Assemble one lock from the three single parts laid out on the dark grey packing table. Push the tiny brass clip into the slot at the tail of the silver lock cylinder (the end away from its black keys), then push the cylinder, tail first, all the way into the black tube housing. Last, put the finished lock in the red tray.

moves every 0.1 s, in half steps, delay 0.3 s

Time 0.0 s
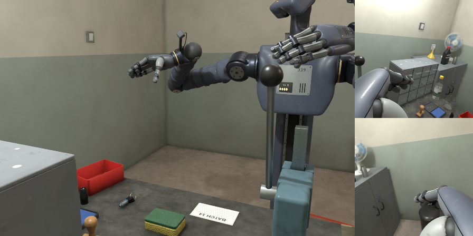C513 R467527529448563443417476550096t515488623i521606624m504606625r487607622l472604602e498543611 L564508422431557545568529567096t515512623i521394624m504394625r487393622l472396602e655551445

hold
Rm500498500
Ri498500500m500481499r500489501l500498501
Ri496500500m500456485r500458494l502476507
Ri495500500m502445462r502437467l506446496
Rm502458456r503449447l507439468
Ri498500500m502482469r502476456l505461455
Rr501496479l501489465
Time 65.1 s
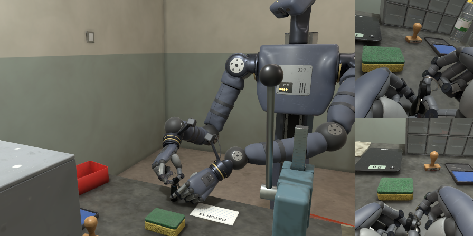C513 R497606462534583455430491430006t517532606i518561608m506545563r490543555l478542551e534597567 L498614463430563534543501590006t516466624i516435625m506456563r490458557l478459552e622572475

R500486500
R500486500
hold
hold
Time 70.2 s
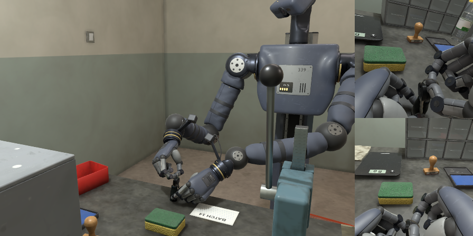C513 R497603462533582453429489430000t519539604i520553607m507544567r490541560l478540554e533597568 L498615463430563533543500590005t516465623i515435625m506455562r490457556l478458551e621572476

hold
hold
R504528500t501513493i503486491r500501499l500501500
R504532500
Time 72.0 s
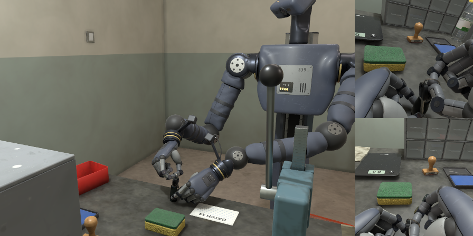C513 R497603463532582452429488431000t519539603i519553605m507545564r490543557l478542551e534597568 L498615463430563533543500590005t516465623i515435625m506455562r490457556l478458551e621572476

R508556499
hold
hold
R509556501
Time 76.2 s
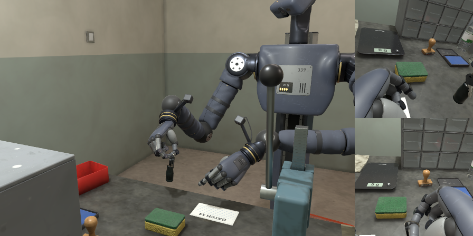C513 R490584466532582453427490432000t519539605i520552607m507546562r490543556l478542551e522591564 L524595456430563533543500591027t516482624i515424625m506457574r490460566l479461560e651565453

R407498536500510500500t503521485i505479483 L526470500
R405500536500512500500 L513486499
R404500535500512500500
R404500535500510500500 L500500500
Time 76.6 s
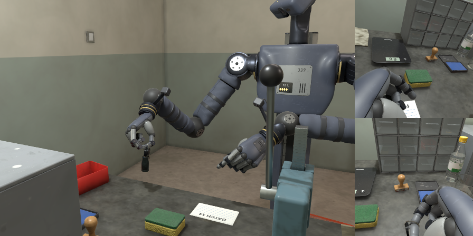C513 R469581474529582451423490437000t518540605i519552608m507546562r490544556l478542551e515586567 L535583455430563533543500590027t516482624i515424625m506457574r490460566l479461560e660560449

R406500534501510502500
R406500534501512502500
R407502536501512502500
R410516534498510501500
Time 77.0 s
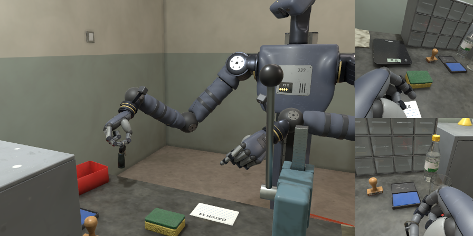C513 R447581481526582449418491444000t518540605i519552608m507546562r490544556l478542551e507579567 L536582456430563534543500590027t516482624i515424625m506457574r490460566l479461560e660560449

R417534529
R441558520501504502500
R468572511
R489568504
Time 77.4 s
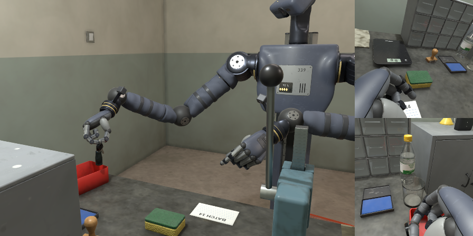C513 R427584489522582447414490450000t518540605i519552608m507546562r490544556l478542551e501572565 L536582456430563534543500590027t516482624i515424625m506457574r490460566l479461560e660560449

R498550501
R502526499500500500500t503520486i505481484
R503508501t503516490i504484488r500500499l500500499
Rt502514491i503485489
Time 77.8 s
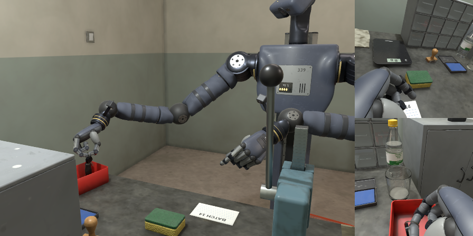C513 R420598492521582447414490451000t518540605i519552608m507546562r490544556l478542551e502572564 L536582456430563534543500590027t516482624i515424625m506457574r490460566l479461560e660560449

Rt503516489i504484487
Rt503519487i504482485
Rt504521485i505480483
R500500500i505479482l501500501
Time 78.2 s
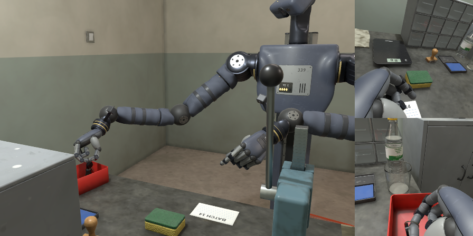C513 R420600492521582447414490451000t518539605i519552608m507546562r490543555l478542550e502573564 L536582456430563534543500590027t516482624i515424625m506457574r490460566l479461560e660560449

R500504500
R500506500
R500506500
R500504500t502512493i503488492
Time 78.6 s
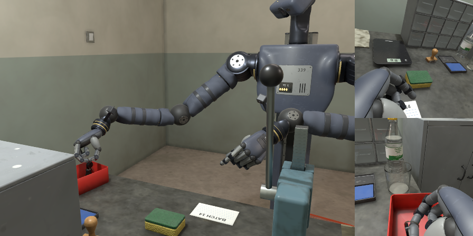C513 R420601492521582447414490451000t519539605i519552608m507546562r490543555l478542551e502573563 L536582456430563534543500590027t516482624i515424625m506457574r490460566l479461560e660560449

Rt499500500i500499500
Rt500498500i500501500
Rt500497500i500503500
Rt500496500i499505500
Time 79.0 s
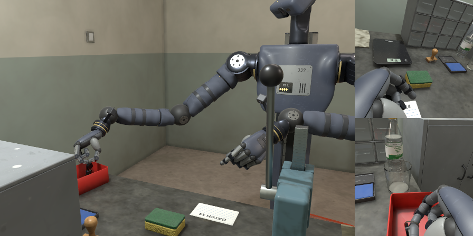C513 R420601492521582447414490451000t518539605i519552608m507546562r490543555l478542551e502573563 L536582456430563534543500590027t516482624i515424625m506457574r490460566l479461560e660560449

Rt500491501i499511500m500499503r500499502l500499501
Rt498483501i498517499m500498507r500496504l500500503
Rt497479500i498515499m500498507r500499505l500499504
Rt497483499m500499507r500499503l501498506
